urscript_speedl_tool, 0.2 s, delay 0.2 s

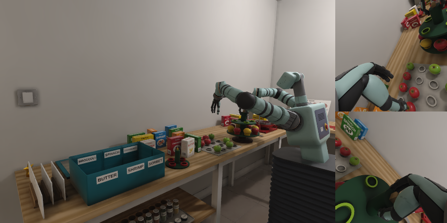R 624 253 1600, 0 100 -1, -63 0 78, 36, tips 12 13 104, 18 61 105, 3 61 105. L 343 208 1385, 0 100 0, 18 0 -98, 57, tips 13 -4 104, 18 -74 106, 4 -74 106. Base. Camera 479, 0 15 99, 100 -1 0

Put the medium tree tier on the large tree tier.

speedl(in_tool([0.000, 0.000, 0.000, 0.00, 0.00, 0.00]), a=5) # right
rq_move(134) # right
set_thumb([-0.005, -0.075, 0.010]) # right
set_index([0.003, 0.052, 0.009]) # right
set_middle([-0.001, 0.028, 0.005]) # right
speedl(in_tool([0.000, 0.000, 0.000, 0.00, 0.00, 0.00]), a=5) # left
rq_move(74) # left
set_thumb([0.000, 0.000, 0.000]) # left
set_index([0.000, 0.000, 0.000]) # left
set_middle([0.000, 0.000, 0.000]) # left
set_base([0.000, 0.000, 0.00])
